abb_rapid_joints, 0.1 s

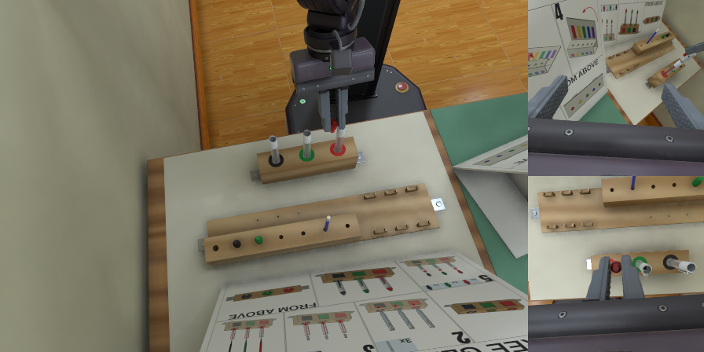R joints 53 61 -80 120 -58 -43 -51, 428 -200 916, 39 3 -92, 7 -100 0, 12. L joints -39 57 11 128 -32 0 -116, 402 180 999, 55 -66 -51, -59 -74 33, 110. Torso joints 830. Base. Camera 740 -288 1426, -41 -6 -91, 9 99 -11
T_ROB_R: MoveAbsJ [52.8,60.9,-80.2,120.0,-58.4,-42.9,-50.6], vmax, fine, tool0;
T_ROB_R: g_MoveTo 12.2;
T_ROB_L: MoveAbsJ [-38.9,56.8,10.8,128.3,-32.5,0.5,-116.1], vmax, fine, tool0;
T_ROB_L: g_MoveTo 110.0;
Set_torso [829.6];
Set_base [0.0,0.0,0.0];

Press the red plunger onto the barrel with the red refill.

T_ROB_R: MoveAbsJ [52.1,59.3,-81.1,120.9,-57.6,-44.4,-52.2], vmax, fine, tool0;
T_ROB_R: g_MoveTo 0.0;
Set_base [0.1,0.1,0.0];
